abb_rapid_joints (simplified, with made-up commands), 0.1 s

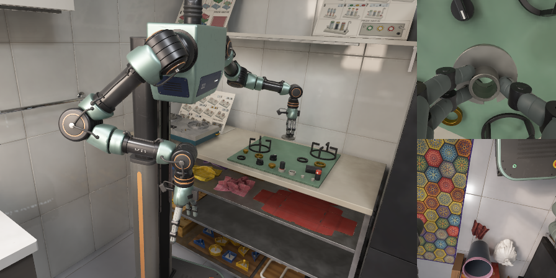R joints -52 19 135 12 -81 -76, 153 -276 867, 0 0 -100, 0 100 0, 126, tips 0 -75 146, 12 74 147, -12 74 147. L joints -1 61 75 63 -82 -87, 394 613 939, 0 0 -100, -27 96 0, 22, tips 0 20 145, 12 -19 146, -12 -20 146. Torso joints 837. Base. Camera 462 -996 1446, -30 89 -34, 94 33 5
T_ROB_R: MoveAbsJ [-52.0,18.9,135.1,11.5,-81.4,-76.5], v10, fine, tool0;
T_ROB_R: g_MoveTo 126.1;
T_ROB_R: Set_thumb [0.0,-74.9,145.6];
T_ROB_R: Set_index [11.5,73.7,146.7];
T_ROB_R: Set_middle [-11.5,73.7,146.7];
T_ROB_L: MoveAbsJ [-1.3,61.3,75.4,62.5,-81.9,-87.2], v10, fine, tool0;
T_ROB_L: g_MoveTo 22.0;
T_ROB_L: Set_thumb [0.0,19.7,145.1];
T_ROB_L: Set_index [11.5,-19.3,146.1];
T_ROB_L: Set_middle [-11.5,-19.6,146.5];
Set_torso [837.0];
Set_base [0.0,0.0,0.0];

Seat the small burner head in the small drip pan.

T_ROB_R: MoveAbsJ [-52.1,18.8,135.2,11.4,-81.4,-76.6], v80, fine, tool0;
T_ROB_R: Set_index [11.5,73.6,146.8];
T_ROB_R: Set_middle [-11.5,73.6,146.8];
T_ROB_L: MoveAbsJ [-1.4,61.5,75.5,62.8,-81.8,-87.2], v200, fine, tool0;
T_ROB_L: g_MoveTo 7.5;
T_ROB_L: Set_thumb [0.0,11.3,141.6];
T_ROB_L: Set_index [11.5,-12.4,144.1];
T_ROB_L: Set_middle [-11.5,-10.8,143.6];
Set_base [-2.2,2.9,3.0];
